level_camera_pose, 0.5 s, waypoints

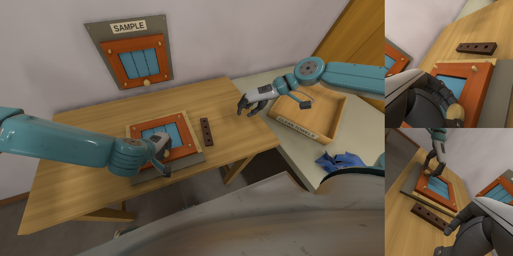R 208 416 360, -14 99 1, -99 -14 9, 13, tips 15 27 125, 15 67 126, 6 43 74. L -104 480 221, 0 100 0, -22 0 -98, 23, tips 15 -27 124, 24 -65 125, 7 -65 125. Base. Camera 1403, 0 82 57, 100 0 0
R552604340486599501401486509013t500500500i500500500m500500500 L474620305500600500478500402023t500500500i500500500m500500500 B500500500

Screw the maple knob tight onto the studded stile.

Ri499501500m500500499 L474620305500600500429500430008t500487496i499505498m499505498
